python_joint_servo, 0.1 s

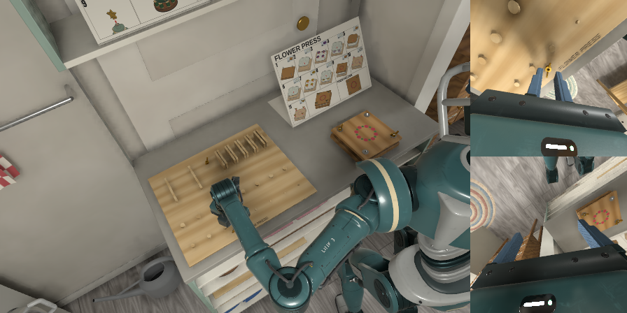R joints 156 51 -111 117 -41 102 -117, 286 -205 322, 0 0 -100, 0 100 0, 110. L joints 89 129 -91 113 -90 88 -54, 154 585 53, 1 0 -100, -61 -79 -1, 23. Torso joints 342. Base. Camera -301 538 980, 62 0 -79, -15 -98 -12
right.servo_j([2.719, 0.891, -1.943, 2.037, -0.711, 1.772, -2.043])
right.gripper.move(0.110)
left.servo_j([1.548, 2.255, -1.583, 1.971, -1.564, 1.527, -0.937])
left.gripper.move(0.023)
torso.move(0.342)
base.move(0.000, 0.000, 0.000)

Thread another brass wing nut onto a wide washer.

left.servo_j([1.547, 2.252, -1.594, 1.965, -1.563, 1.520, -0.945])
